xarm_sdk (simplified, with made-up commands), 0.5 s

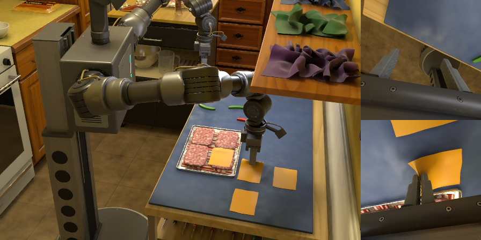R 599 -201 40, 2 0 -100, -15 -99 0, 4. L 401 399 114, 0 0 -100, 8 -100 0, 80. Base. Camera 461 -1434 916, -8 86 -51, 100 10 1
right.set_servo_cartesian([599.5, -201.1, 39.7, -179.8, -1.2, -8.7])
right.set_gripper_position(33)
left.set_servo_cartesian([400.6, 398.8, 113.6, 179.8, 0.0, 4.5])
left.set_gripper_position(619)
base.move(0.0, 0.0, 0.0)

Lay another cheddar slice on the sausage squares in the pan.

right.set_servo_cartesian([599.6, -176.4, 115.5, -180.1, -11.6, -8.7])
right.set_gripper_position(49)
left.set_servo_cartesian([399.6, 399.2, 114.0, 179.8, -0.1, 4.5])
